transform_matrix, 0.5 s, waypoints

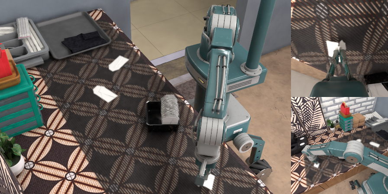R 410 559 46, 0 1 -100, 77 -64 0, 3. Base. Camera 816 1067 955, -29 -67 -68, -92 40 0
matrix: 0.636 0.771 0.001 0.410 0.771 -0.636 0.007 0.559 0.006 -0.004 -1.000 0.046; gripper: 0.003
base: 0.000 0.000 0.000

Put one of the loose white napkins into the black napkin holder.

matrix: 0.637 0.771 -0.001 0.410 0.771 -0.637 0.007 0.559 0.004 -0.006 -1.000 0.080; gripper: 0.005
